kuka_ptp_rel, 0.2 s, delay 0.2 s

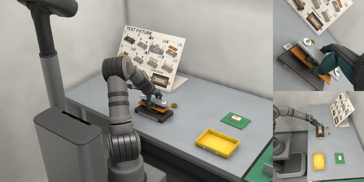R joints -50 28 -24 105 -26 19 55, 516 209 56, 0 0 -100, 100 -3 0, 50, tips 12 8 104, 20 71 105, 5 71 105. Torso joints 463. Base. Camera -611 -636 952, 66 56 -50, 62 -78 -5

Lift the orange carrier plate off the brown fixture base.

PTP_REL {A1 0.30, A2 -0.63, A3 0.29, A4 -0.21, A5 0.19, A6 0.72, A7 -0.58}
GRIP(35.6)
